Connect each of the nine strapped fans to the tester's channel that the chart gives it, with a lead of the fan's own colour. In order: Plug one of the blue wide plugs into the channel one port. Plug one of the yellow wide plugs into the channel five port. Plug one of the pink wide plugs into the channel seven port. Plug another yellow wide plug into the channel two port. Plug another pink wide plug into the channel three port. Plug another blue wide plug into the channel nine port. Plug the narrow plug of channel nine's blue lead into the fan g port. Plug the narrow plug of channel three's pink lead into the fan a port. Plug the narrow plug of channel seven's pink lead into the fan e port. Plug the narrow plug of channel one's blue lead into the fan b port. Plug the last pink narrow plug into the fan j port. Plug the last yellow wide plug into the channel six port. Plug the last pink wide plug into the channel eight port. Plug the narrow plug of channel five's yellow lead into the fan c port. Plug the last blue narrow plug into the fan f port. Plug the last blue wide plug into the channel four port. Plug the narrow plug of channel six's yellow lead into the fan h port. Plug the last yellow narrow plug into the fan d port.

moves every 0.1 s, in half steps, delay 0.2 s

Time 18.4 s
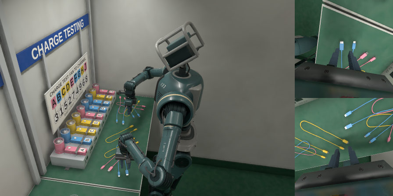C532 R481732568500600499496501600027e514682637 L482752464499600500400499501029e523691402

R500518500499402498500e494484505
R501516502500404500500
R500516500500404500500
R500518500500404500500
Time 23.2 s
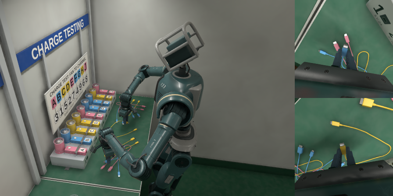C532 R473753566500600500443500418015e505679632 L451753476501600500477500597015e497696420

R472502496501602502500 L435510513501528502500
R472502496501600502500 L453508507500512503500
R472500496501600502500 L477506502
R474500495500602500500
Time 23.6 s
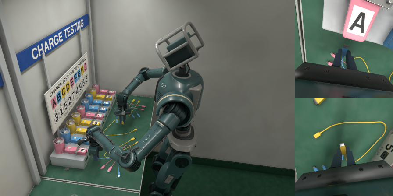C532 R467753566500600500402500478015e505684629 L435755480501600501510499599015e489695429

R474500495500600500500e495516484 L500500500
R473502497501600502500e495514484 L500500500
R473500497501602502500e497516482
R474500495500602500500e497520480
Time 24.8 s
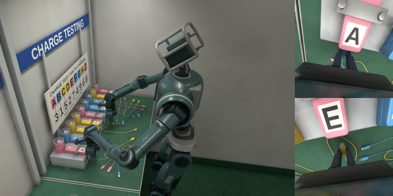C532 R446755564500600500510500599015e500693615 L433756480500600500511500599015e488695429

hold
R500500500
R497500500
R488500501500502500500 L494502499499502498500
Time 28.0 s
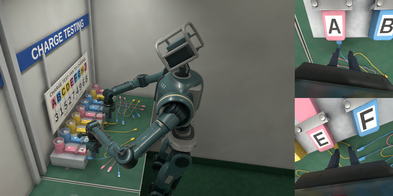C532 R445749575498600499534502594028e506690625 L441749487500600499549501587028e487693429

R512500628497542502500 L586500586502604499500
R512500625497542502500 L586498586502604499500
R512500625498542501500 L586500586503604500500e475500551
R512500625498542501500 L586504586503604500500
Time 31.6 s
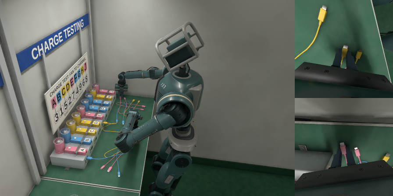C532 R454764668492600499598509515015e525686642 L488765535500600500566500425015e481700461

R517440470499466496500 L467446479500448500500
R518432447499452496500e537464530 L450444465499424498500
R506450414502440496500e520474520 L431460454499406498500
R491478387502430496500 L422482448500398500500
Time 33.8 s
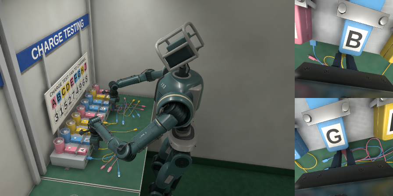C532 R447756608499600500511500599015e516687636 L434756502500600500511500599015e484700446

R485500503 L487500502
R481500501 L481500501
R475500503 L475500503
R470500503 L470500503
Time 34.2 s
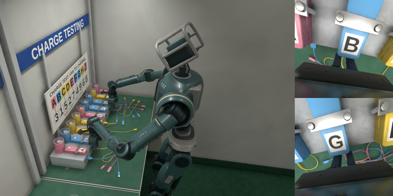C532 R445756608500600498510502599015e514688634 L432756502500600500511500599015e483699448

R464500504 L466500505
L468502504
R475500503 L478502504
R488500501 L488502501
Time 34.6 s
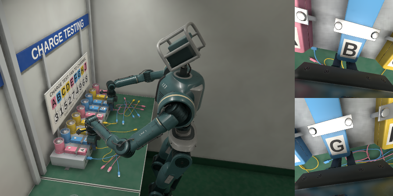C532 R443756608502600498510502599015e511688632 L430756502503600499511501599015e481698450

R497500500 L498500501
R500500500501500504500 L500500500
hold
hold
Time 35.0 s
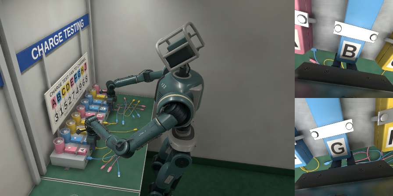C532 R443756608500600499510501599015e513688633 L430756502500600499511501599015e482699449

R497500500500500500510 L498500501500500503510
R499500498500500500509 L498500501500500503509
R500500500 L500500500500500500500
hold
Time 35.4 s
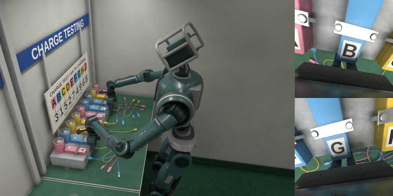C532 R443756608500600499510501599022e513688633 L430756502499600499511501599015e482699448

L500500500
hold
R502498499500498500504 L502498499500498500504
R512490499500494500500 L510490497500494500500
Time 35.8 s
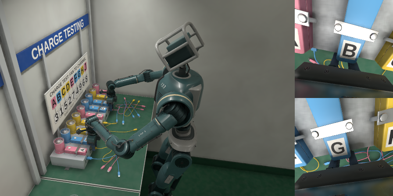C532 R443756608500600499510501599024e513688633 L430756502500600499511501599024e482699448

R525480494500484500500 L524480492500486500500
R541472482500460500500 L543470478500466500500
R553472468500436500500 L559466459500444500500
R552482456500418500500 L565478437502426499500e551516428
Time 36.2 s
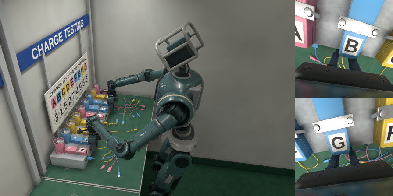C532 R446753607500600499501501600028e516686637 L433753501499600499503501600028e485700444

R544494448502408499500 L565492420502412499500e564514421
R537500446502404499500 L562502412500406500500
R537500446500404500500 L559504415500406500500
R540500446500402500500 L557504419502410499500
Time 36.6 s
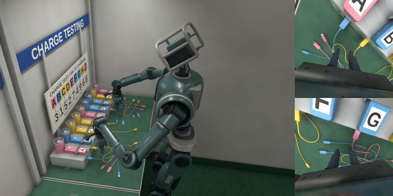C532 R457749598500600500444500583028e519684639 L447749487499600500449499586028e498704428

R538502447500404500500e492494499 L551508428500420497500
R536504448499408498500e488494497 L533520451499446498500
R531508455499418498500 L513528478500474500500
R520520470500446500500 L504520495
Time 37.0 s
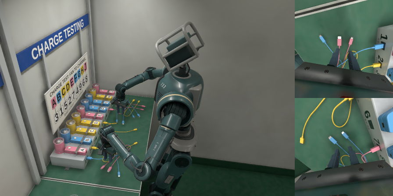C532 R465750586499600500403499526028e518683639 L458750471499600500409499541028e512705417

R511528487500474500500
R505522496500490500500 L500502500
hold
hold
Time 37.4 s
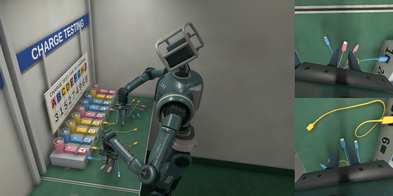C532 R469754581500600500400500492028e517685638 L459754469499600500407499536028e513705417

hold
R500514500500502500500 L498514501499500498500
R499528498502502499500 L497528502
R499538498500502497500 L498538504499502498500
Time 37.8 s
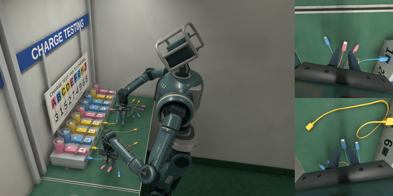C532 R469755581499600500400499492028e517686637 L459755469499600500407499536028e513705417

R500538500 L500540503
R501534502500502500500 L500534500
R500526500501500502472 L502526499500500500472
R500516500 L503516500
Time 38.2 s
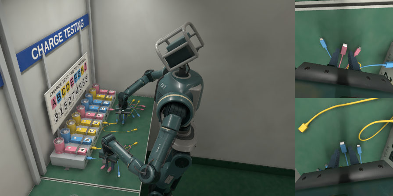C532 R469763581501600500400501493028e517689635 L459763470500600499407500536028e514707419

R500506500500500500500
hold
R501500502 L501500502
R501484504500508500500 L498484504502508499500
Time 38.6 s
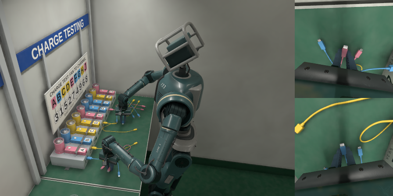C532 R468764581500600500400500493015e517689635 L459764470500600499407500537015e514708419

R500462510500518500500 L497462510502518499500
R495438526500536500500 L491438524500532500500
R491430549500552500500 L485430543500546500500
R483450582500568500500 L474448576500562500500
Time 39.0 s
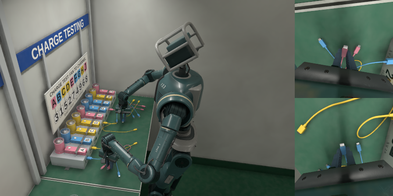C532 R468757583500600500400500507015e518687638 L458757472500600500412500548015e511706420

R481476609500578500500 L464474603500572500500e422496570
R478494623500582500500 L458492615500574500500
R476498627500584500500 L456498619500574500500
R477500624501582502500 L459500617503574500500
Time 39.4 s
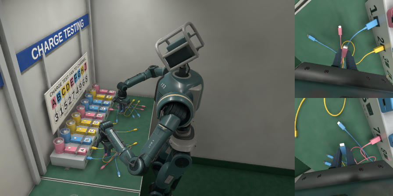C532 R464750604501600500418500558015e526681645 L451750492501600499446501584015e496705433

R477498624501582502500 L459502617503574500500
R477498624501582502500e510484510 L460508604501566502500
R477500621501582502500e499488506 L461518588501556502500
R475508611501574502500 L468526554501534502500
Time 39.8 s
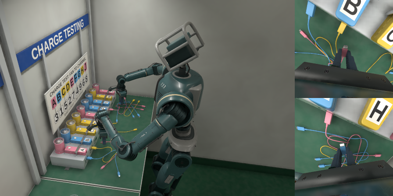C532 R459750631501600500466500594015e530677648 L442751516501600499495501600015e483702454

R474516593501560502500 L475530523500514500500
R475524558501536502500 L486522505
R479530525502516499500
R486522505502504499500 L502502499501500502500
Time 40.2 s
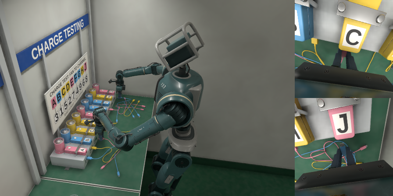C532 R454753650500600500510500600015e527679646 L437756523501600499511501599015e480700463

hold
R500500500
hold
hold
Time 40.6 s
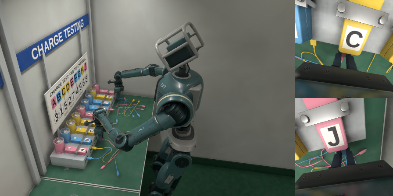C532 R452756651501600500512500599015e524680644 L437756523500600499511501599015e481700462

hold
hold
hold
hold
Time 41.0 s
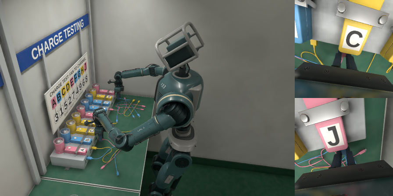C532 R452756651501600500511500599015e524680644 L437756523500600499511501599015e481700462

hold
hold
hold
hold
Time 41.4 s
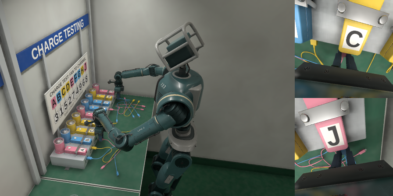C532 R452756651501600500511500599015e524680644 L437756523500600499511501599015e481700462

hold
hold
hold
R493502500499500498500 L493498500
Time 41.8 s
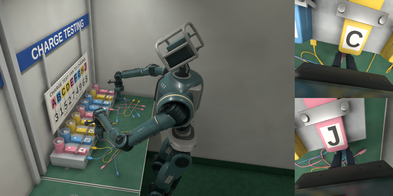C532 R452756651501600500511500599015e524680644 L437756523500600499511501599015e481700462

R486504498498500497500 L487496502501502502500
R483502497 L485498503
R486500501 L487500502
R482500503 L482500503
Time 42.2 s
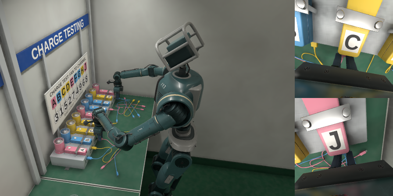C532 R450757651502600499511501599015e521681642 L435756523499600500512500599015e480700463

R475500503 L475500503
R471500504 L471500504
R468500504 L469500505
hold
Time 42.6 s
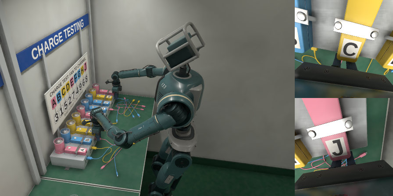C532 R448756651504600499511501599015e516681639 L432756523501600499512500599015e479698466

R478502504 L478500504
R488502501 L487500502
R497502500 L498500501
R498502501
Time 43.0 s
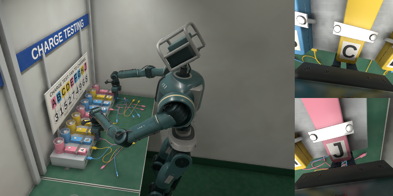C532 R448756651504600499511500599015e516681639 L432756523501600499512501599015e479698466

L498500501
hold
hold
R488500501
R478500501
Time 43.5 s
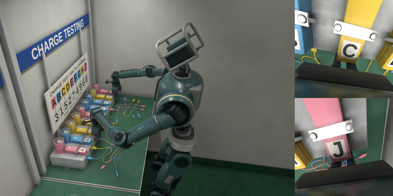C532 R448757651503600499511500599015e518681640 L432756523500600500512500599015e479699465

R470500503
R465500503
hold
R471502504
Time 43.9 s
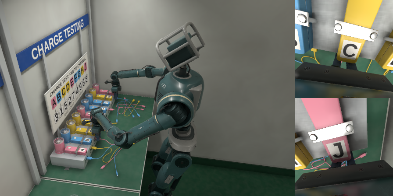C532 R448756651506600499511501599015e514681638 L432756523499600500512500599015e479699465

R482500503
R494500502
R496500501
hold
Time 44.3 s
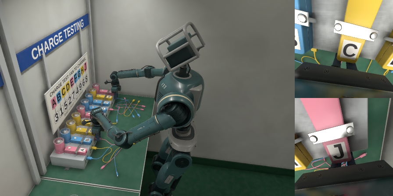C532 R447757651505600499511501599015e516681639 L432756523499600500512500599015e479699465

hold
R483498500
R474498502
R465500503
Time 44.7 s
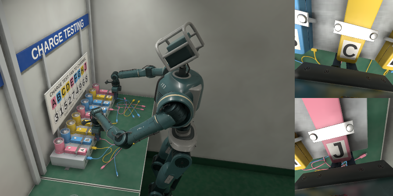C532 R447757651504600499511500599015e516682639 L432756523500600500512500599015e479699465

R459500505
hold
R466500505
R480500503
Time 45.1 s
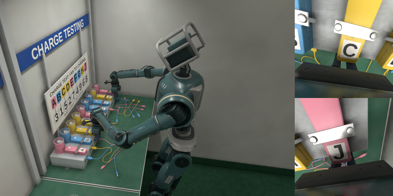C532 R447757651507600498511501599015e513682637 L432756523499600500512500599015e479699465

R493500500
R494500499
hold
hold
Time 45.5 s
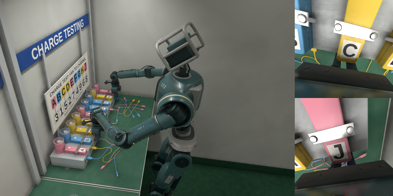C532 R447757651504600499511500599015e517682639 L432756523500600500512500599015e479699465

R483498500
R474498502
R464498504
R458498504
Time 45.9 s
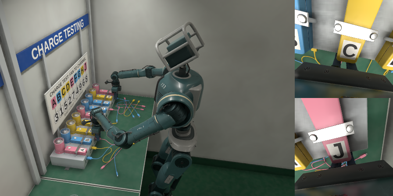C532 R447757651505600499511501599015e515682638 L432756523499600500512500599015e479699465

hold
R466500505
R480500503
R491500502e524492519
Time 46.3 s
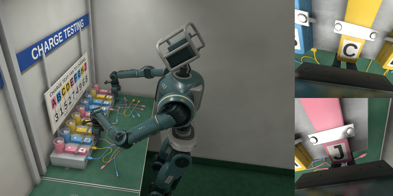C532 R447757651507600498511501599015e513682637 L432756523499600500512500599015e479699465

R493498500
hold
R492498499
hold
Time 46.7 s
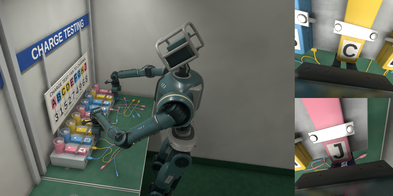C532 R447757651504600499511500599015e516681639 L432756523500600500512500599015e479699465

R494498499
R506498498
R518498497
R520498497
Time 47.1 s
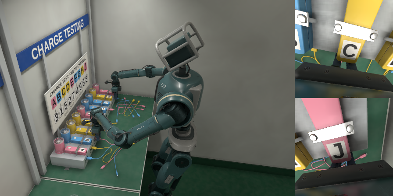C532 R447757651502600499511501599015e518681640 L432756523500600500512500599015e479699465

hold
hold
R504498499
hold
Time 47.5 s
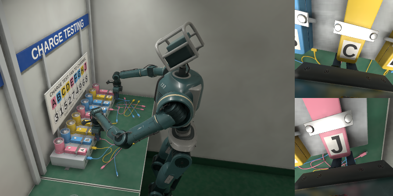C532 R450757651502600499511500599015e521681642 L432756523500600500512500599015e479698465

hold
R503502500499500496500
R504504499497498492500
R500504497
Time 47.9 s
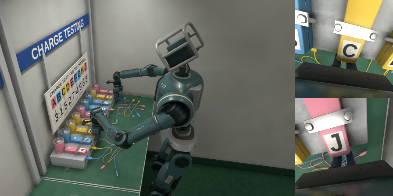C532 R450757651503600499511500599015e520681642 L432756523500600500512500599015e479698465

R496502501
R491500502
R487500502
R481498501
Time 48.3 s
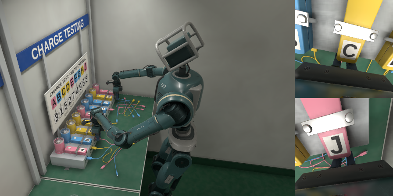C532 R450757651506600498511501599015e518681640 L432756523500600500512500599015e479698465

R472498503
R468500504
R470500503
hold
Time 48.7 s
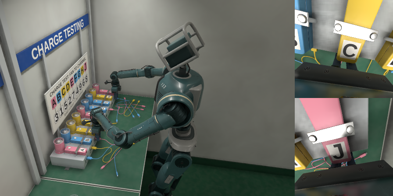C532 R447757651507600498511501599015e514681637 L432756523499600500512500599015e479698465

R477500502
R488500501
R497500500 L498498501500500500500
hold
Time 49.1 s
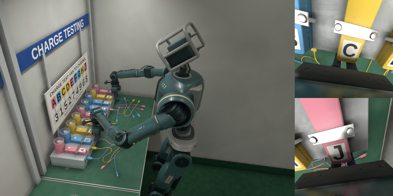C532 R447757651507600498510501599015e514681637 L432756523499600500512500599015e479699465

R496500498
hold
hold
R484500499
R476500501
